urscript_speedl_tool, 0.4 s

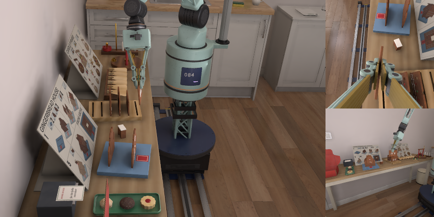R -65 752 1501, 9 88 -47, -99 11 2, 4. Base. Camera 944, 3 50 86, 100 -6 0

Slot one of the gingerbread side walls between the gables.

speedl(in_tool([0.163, -0.029, -0.012, 0.10, -0.01, 0.51]), a=5)
rq_move(255)
set_base([0.000, 0.000, 0.000])
